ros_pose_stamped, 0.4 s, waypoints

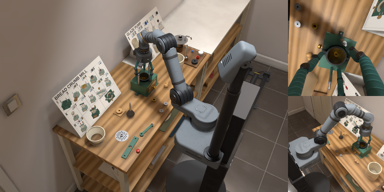R 559 -196 115, 1 -1 -100, 51 86 0, 90. Base. Camera -157 994 1423, 35 -58 -74, -86 -52 0
pose: {position: {x: 0.5591, y: -0.1957, z: 0.1148}, orientation: {x: 0.267, y: 0.964, z: -0.002, w: 0.005}}
gripper: {position: 0.0896}
base: {forward: 0.0000, left: 0.0000, turn_left: 0.000}

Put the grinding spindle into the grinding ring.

pose: {position: {x: 0.5498, y: -0.1554, z: 0.1867}, orientation: {x: 0.265, y: 0.964, z: -0.002, w: 0.006}}
base: {forward: 0.0000, left: -0.0001, turn_left: 0.000}
